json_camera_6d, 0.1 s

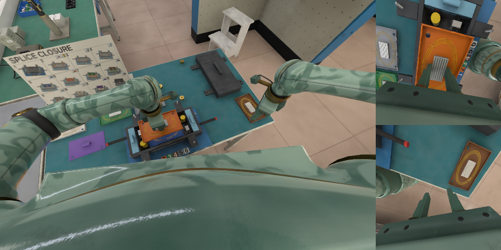R 292 -52 534, 0 39 92, 56 -77 32, 42. L -117 -3 525, 0 41 91, 36 85 -38, 31. Base. Camera 614, 0 -40 -92
{"right": {"position": [0.292, -0.052, 0.534], "rotation": [-0.831, -0.513, 0.216, 0.556, -0.765, 0.324], "gripper": 0.042}, "left": {"position": [-0.117, -0.003, 0.525], "rotation": [0.932, -0.332, 0.144, 0.362, 0.851, -0.380], "gripper": 0.031}, "base": [0.000, 0.000, 0.000]}

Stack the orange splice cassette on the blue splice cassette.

{"right": {"position": [0.292, -0.052, 0.534], "rotation": [-0.831, -0.513, 0.216, 0.556, -0.765, 0.324], "gripper": 0.042}, "left": {"position": [-0.117, 0.002, 0.537], "rotation": [0.932, -0.332, 0.143, 0.362, 0.853, -0.377], "gripper": 0.021}, "base": [0.000, 0.000, 0.000]}
